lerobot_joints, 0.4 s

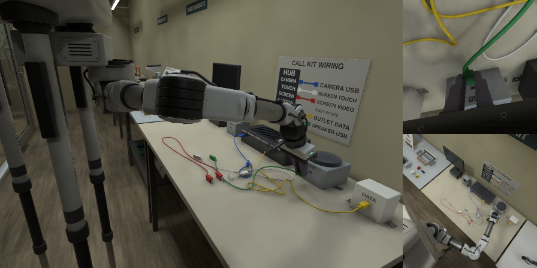R joints 69 99 -103 96 90 -53 19, 826 -182 55, 41 8 -91, -18 98 1, 16. Torso joints 607. Base. Camera 331 -759 425, 23 91 -34, 97 -24 2
{"j1.pos": 68.7, "j2.pos": 98.9, "j3.pos": -102.5, "j4.pos": 96.1, "j5.pos": 90.3, "j6.pos": -52.7, "j7.pos": 18.7, "grip.pos": 14, "t1.pos": 607.5, "forward.pos": 0.0, "left.pos": 0.0, "turn_left.pos": 0.0}

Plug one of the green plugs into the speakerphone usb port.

{"j1.pos": 67.7, "j2.pos": 98.2, "j3.pos": -103.0, "j4.pos": 95.2, "j5.pos": 89.7, "j6.pos": -52.5, "j7.pos": 19.0, "grip.pos": 0, "t1.pos": 607.4, "forward.pos": 0.0, "left.pos": 0.0, "turn_left.pos": 0.0}
